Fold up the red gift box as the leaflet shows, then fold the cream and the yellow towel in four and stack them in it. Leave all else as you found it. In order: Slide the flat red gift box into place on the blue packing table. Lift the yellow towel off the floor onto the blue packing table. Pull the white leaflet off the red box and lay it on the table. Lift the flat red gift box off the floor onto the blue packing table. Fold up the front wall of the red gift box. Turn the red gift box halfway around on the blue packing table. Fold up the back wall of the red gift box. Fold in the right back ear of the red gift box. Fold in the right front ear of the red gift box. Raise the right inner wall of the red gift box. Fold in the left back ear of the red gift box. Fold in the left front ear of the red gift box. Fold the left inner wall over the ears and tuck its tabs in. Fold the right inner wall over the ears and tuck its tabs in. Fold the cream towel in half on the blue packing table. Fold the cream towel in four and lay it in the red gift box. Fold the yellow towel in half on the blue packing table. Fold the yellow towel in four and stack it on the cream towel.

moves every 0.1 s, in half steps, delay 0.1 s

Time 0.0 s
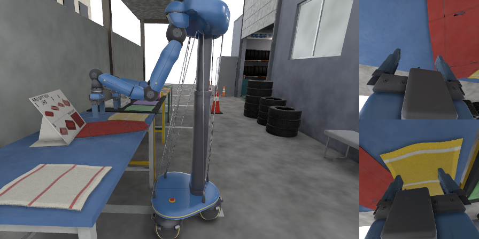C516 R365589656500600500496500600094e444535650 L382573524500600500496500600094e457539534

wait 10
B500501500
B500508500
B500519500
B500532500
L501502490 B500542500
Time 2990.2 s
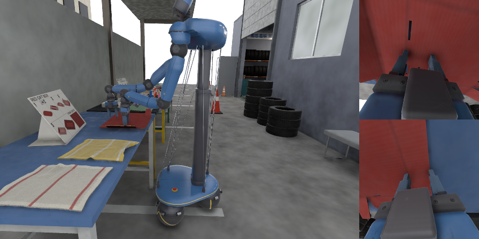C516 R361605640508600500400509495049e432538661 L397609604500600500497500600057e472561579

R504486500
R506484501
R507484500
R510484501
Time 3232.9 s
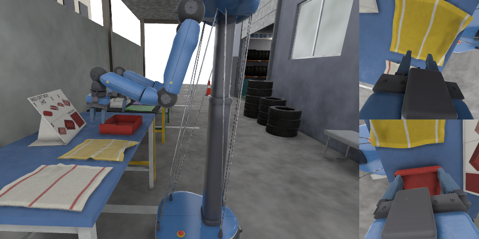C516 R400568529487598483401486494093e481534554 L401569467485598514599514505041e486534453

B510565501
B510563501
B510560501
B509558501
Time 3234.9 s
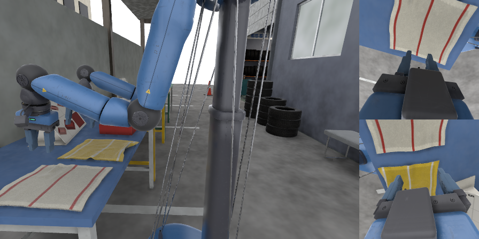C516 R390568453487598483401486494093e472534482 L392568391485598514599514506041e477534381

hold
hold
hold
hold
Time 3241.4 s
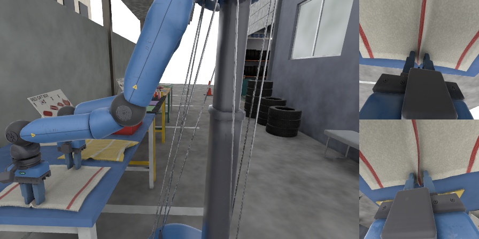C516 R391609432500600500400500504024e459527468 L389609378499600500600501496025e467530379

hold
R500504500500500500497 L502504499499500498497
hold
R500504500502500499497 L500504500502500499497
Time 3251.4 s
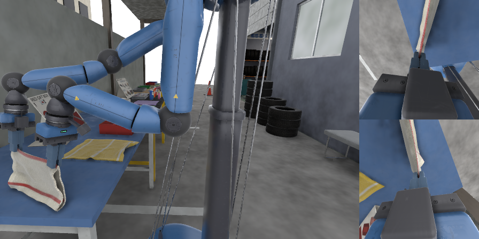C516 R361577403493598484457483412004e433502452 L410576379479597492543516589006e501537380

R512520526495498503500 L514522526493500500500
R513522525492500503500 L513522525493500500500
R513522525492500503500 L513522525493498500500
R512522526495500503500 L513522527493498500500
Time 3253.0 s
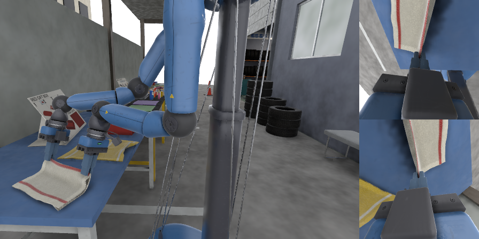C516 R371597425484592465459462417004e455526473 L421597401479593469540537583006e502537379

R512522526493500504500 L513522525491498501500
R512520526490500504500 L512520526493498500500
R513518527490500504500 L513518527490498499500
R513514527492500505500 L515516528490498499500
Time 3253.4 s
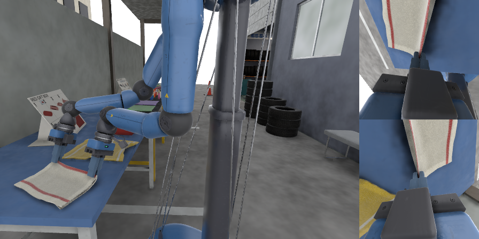C516 R374602431482590460460456419004e460529477 L423602407479590462539543581006e498537382

R512512523493500504500 L513510525491498501500
R510508520495500503500 L510506520493500500500
R507506515495500503500 L508506516496500500500
R505504511497500502500 L505504511497498499500
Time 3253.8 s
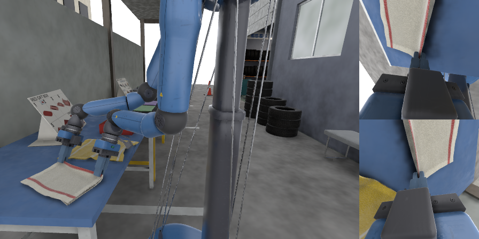C516 R377604436479587456462451421004e464531480 L426604412479587456538549578006e496537384

R503502505 L503502505
R501500502
hold
hold
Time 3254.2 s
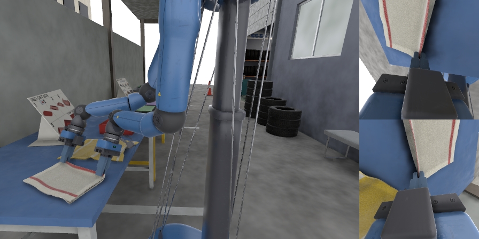C516 R377605437479587455462450422004e464531480 L427605413479587455538549578006e495537385

R500498500498500501518 L500500500500500500516
hold
R500500500500500500500
hold
hold
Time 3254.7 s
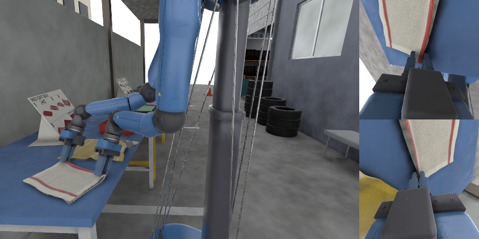C516 R377605437479587455462450422021e464531480 L427605413479587455538549578022e495537385

hold
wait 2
R502498503 L502498503
R505496511 L506494510
R508490516 L508490516
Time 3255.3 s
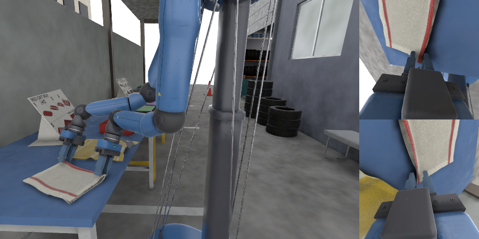C516 R377605438478587455462450422022e465532481 L427604414479587455538549578022e495537385

R511486521502500499500 L508486521502500499500
R511478521507500496500 L508478521505500497500
R508470516510500494500 L509470518510500496500
R506474510510500496500 L506474510510500496500
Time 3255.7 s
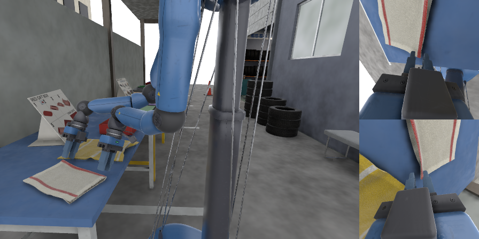C516 R379600442481589459461454420022e468533482 L429600419481589459538546580022e495537385

R502488503 L502486503
hold
L500500500
hold
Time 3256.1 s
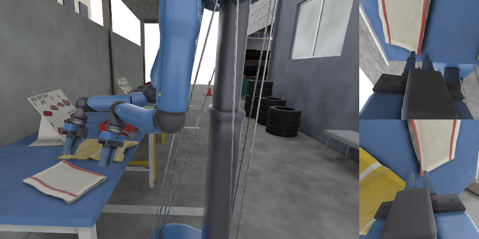C516 R380598443481590460461456419022e468533482 L429598419481590461539544581022e496537385

R503496501501502497538 L498498497502502499538
R504492500502506496500 L495494492503508498500
R504488500504512495500 L489488486505512497500
R508484502506516494500 L483484480508516497500
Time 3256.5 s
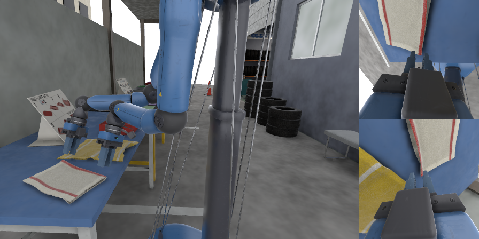C516 R380597443482591463455459421031e469533482 L428597417481591464544541580029e497537384

R512478500508522490500 L478480476511524495500
R514474500510528489500 L475476471513528494500
R514472500511530488500 L471472469515530493500
R516474499510530486500 L470470467515532493500
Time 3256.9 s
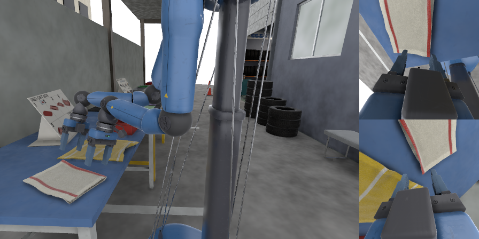C516 R383591443482595473438468429060e471533481 L422592411479595477561531573060e501537380

R515476498508530486500 L468472468514534491500
R516478495506532487500 L470478472512534493500
R515482490505534490500 L469482477510534494500
R516486488504532491500 L469486484507534493500
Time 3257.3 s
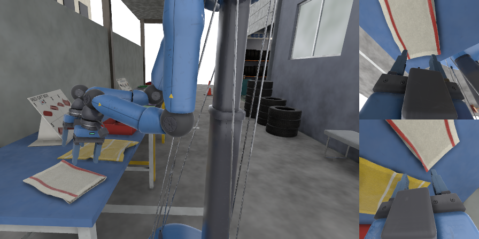C516 R387587442486597482419478445060e470533479 L415587405481598492580520557060e500537380

R516490485501532490500 L469490489505534492500
R517492482499534491500 L470496490503534493500
R516496480499534491500 L469496491503536493500
R518498479499534491500 L469496491503536493500
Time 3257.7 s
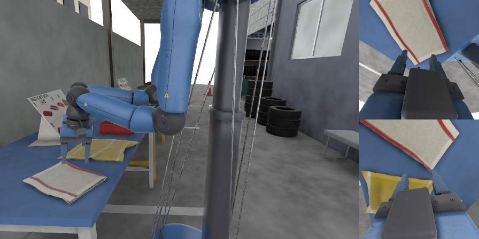C516 R390585438488598485407484468060e471533477 L408585403486599500593514534060e493537382

R518496479500534493500 L470498490503534493500
R516496480498534494500 L471498492503534493500
R516496480497534492500 L470496493504536495500
R518496479497534492500 L470496493504536495500
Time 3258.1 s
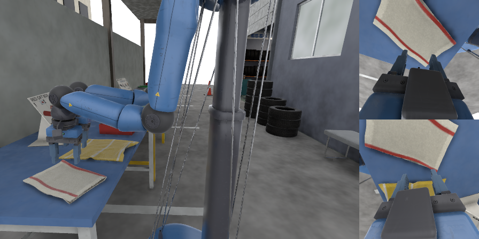C516 R394584434490599487401490494060e471533476 L402585401491599506599508508060e485536383

R517496478497534492500 L471496492503534493500
R515498479498534494500 L470496490503534493500
R515498479498532494500 L470496490503536493500
R518496479499534491500 L470496490503536493500
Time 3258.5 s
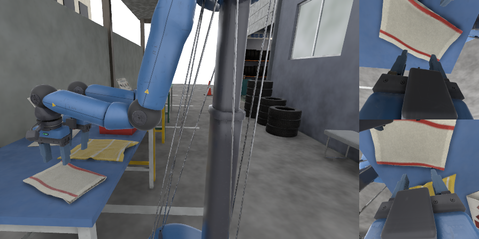C516 R398584429492599488402495520060e472533474 L395584399499600510598503481060e475534383

R516496480499532491500 L471496492501532494500
R514498484498526494500 L477496493502526496500
R511498488498520497500 L482498495502522496500
R509498492498516497500 L488498496501516497500
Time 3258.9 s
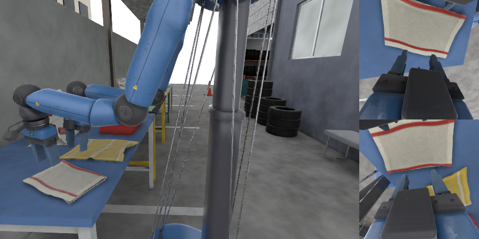C516 R400583425495599489408499540060e472533473 L390584397505599511592500461060e466531383

R506498494499510498500 L492498498500510500500
L497498499500504500500
hold
hold
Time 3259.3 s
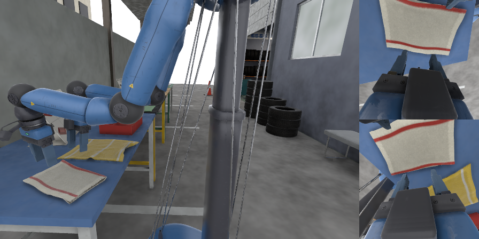C516 R401583424495599489410500544060e472533473 L389583397506599511590500456060e465530383

L500500500
R500506500 L500506500
R500514500 L501514502500498500500
R500526500500498500500 L503526501
R500538500 L504538502502498499500
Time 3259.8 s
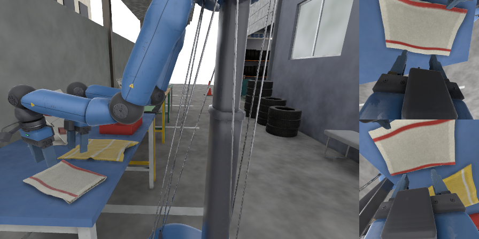C516 R401585424495599489410500544060e472533473 L389585397506599511590500457060e465530383

R499548498500496500500 L504550502502496499500
R498560497498496501500 L504560502
R498560497498496501500 L504560502500496500500
R500552500498496501500 L504552502
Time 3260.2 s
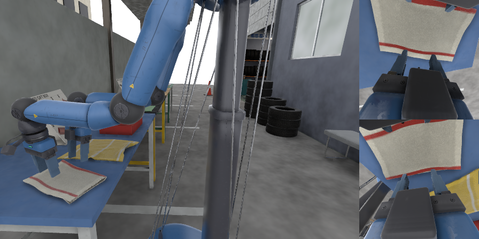C516 R401597424495599488409501541060e471533473 L390598398506599512591499459060e465530383

R498540501 L504540502503498501500
R500530500 L504530502503498501500
R499518498 L503518501
R499508498500498500500
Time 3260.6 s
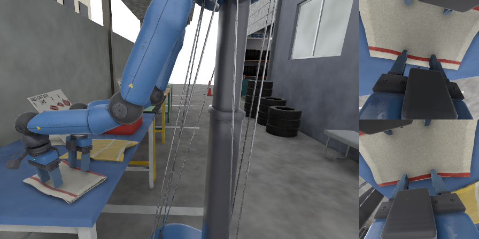C516 R401605424495599487408501540060e471532472 L390605398506599513592499461060e464530383

R500500500 L500500500
hold
hold
hold
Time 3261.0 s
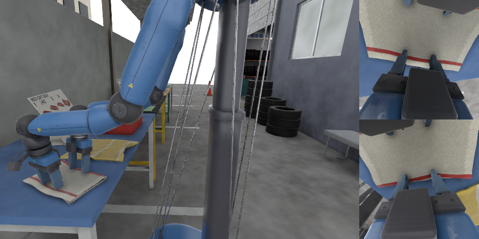C516 R401606424495599487408501539060e470532472 L390606398506599513592500461060e464530383

L500500500
R499502498 L500502500
L500504500
R500502500
L501502502
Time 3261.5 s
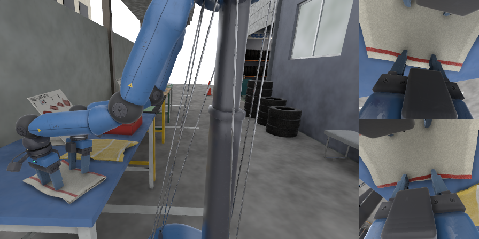C516 R400606423495599487408501539060e470532472 L390607398506599513592500461060e464530383

L501502502
R502504499
L500504500
R500502500
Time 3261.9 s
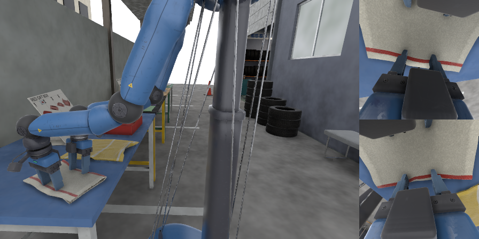C516 R401607423495599487408501539060e470532472 L390607398506599513592500461060e464530383

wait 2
R500500500500500500497 L500502500500500500497
R500502500
L500504500
hold
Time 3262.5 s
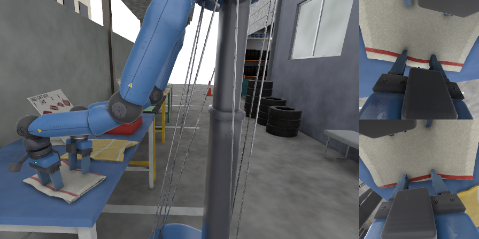C516 R401607423495599487408501539057e470532472 L390608398506599513592500461058e464529383

R499502498500500500497 L501502502500500500497
R499504498 L503504501
R500502500500500500497 L502504499500500500497
R500502500
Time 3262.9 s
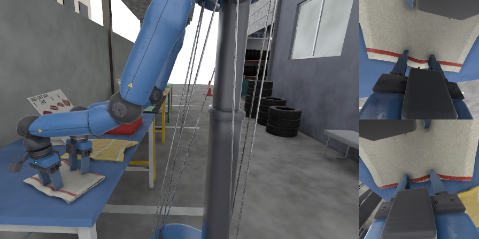C516 R401608423495599487408501539051e470532472 L390608398506599513592500461052e464530383

R500504500500500500497 L500504500500500500497
L501506502
R500502500500500500497 L501504502499500498497
L502504499
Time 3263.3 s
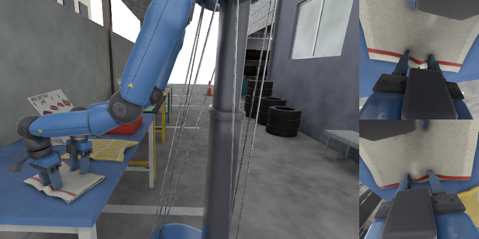C516 R401608423495599487408500539046e470532472 L390608399506599513592500461047e464529384

R500504500500500500497 L502504499500500500497
hold
R500504500500500500497 L501506502502500499497
hold
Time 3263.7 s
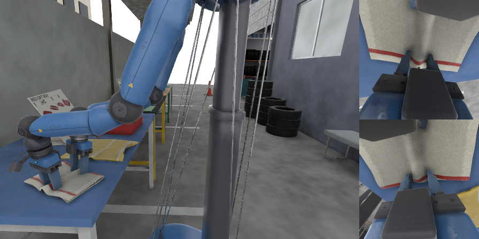C516 R400608423495599487408500539040e470532472 L390608398506599513592500461041e464530384

R500504500499500498497 L500504500500500500497
hold
R500504500500500500497 L500506500500500500497
hold
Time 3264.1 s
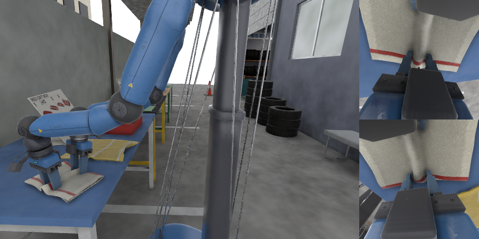C516 R400608423495599487408500539035e470532472 L390608399506599513592500461036e464529384

R500504500500500500497 L502504499502500499497
hold
R500506500499500498497 L500506500499500498497
hold
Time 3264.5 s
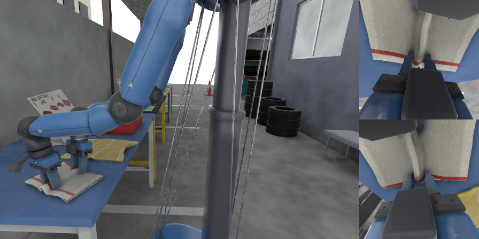C516 R400608423495599487408500539030e470532472 L390608398506599513592500461031e464529383

R501504502500500500497 L502504499500500500497
hold
R502506499502500499497 L500506500500498500497
hold
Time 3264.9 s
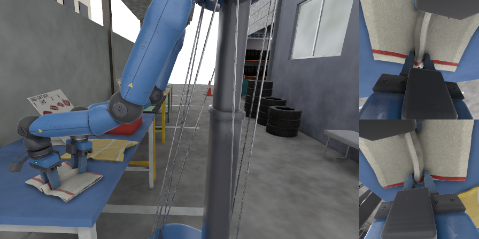C516 R400608423494599487408500539025e470532472 L390608398506599513592500461026e464530384

R501506502499500498497 L502504499502500499497
R501506502
R501506502502500499497 L500506500500500500497
R501504502502500499500
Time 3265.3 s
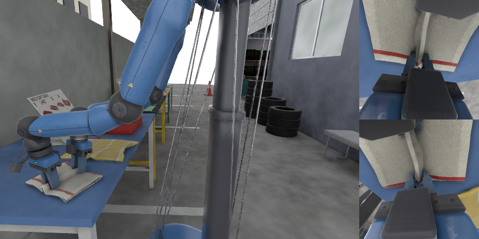C516 R400608423495599487408500539021e470532472 L390608398506599513592500461021e464530383

R503504501500500500497 L500504500499500498497
R501506502
R500506500499500498497 L500506500500500500497
hold
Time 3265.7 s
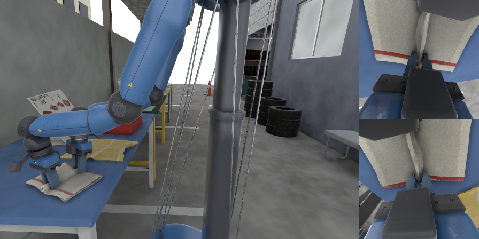C516 R400608423494599487408500539018e470532472 L390608398506599513592499461017e463529384

R501506502502500499497 L502504499500500500497
hold
L500506500502500499497
hold
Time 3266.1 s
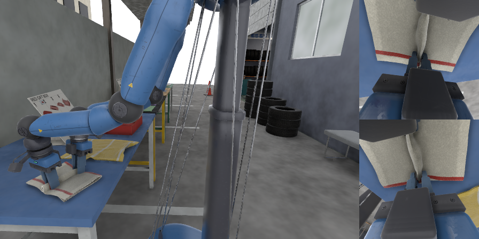C516 R400608423495599487408500539017e470532472 L390608398506599513592500461014e464529383

L500506500500500500497
hold
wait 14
R502506499499500498491 L502506499500500500494
R502506499499500498491 L502506499500500500494
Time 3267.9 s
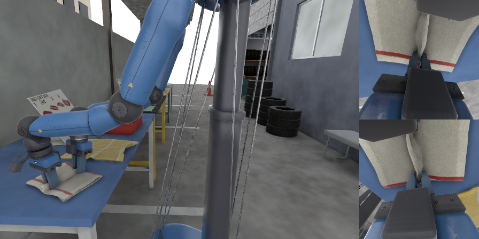C516 R400608423495599487408500539017e470532472 L390608398505599513592500461013e464530383

R501506502500500500491 L500506500499500498494
hold
R503506501502500499494 L501506502502500499500
R503506501501500497494 L500504500502500499495
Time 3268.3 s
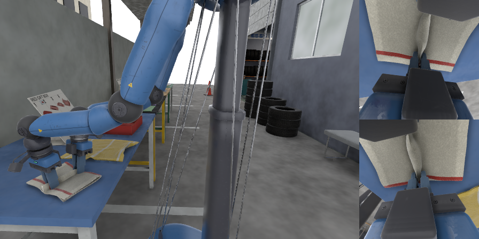C516 R400608423494599487408500539011e470532472 L390608399506599513592500461010e464529384

R501500502499500498494 L502500499500500500495
R501494502 L502494499
R501484502 L500484500
R500472500 L499474498
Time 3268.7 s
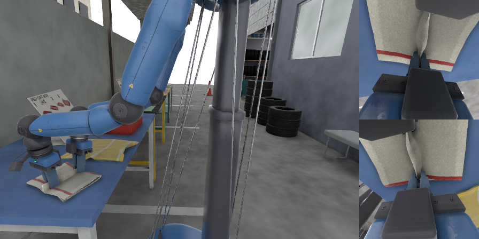C516 R400606423495599486408501539011e470532472 L390606398506599513592500461009e465530383

R503464501 L499466498
R504458502502500499500 L499458498
R502458503 L500456500
R499458503501498502500 L500458500500498500500
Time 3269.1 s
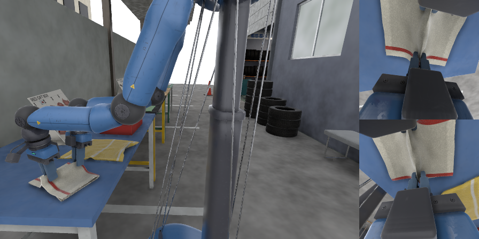C516 R401597424495599487408500539010e472533473 L390597398506599513592500461009e466530383

R498458504501496502500 L500460500501498502500
R498458504501496502500 L500458500501496502500
R496456505502496503500 L500458500499496503500
R496456505502494503500 L500458500500496504500
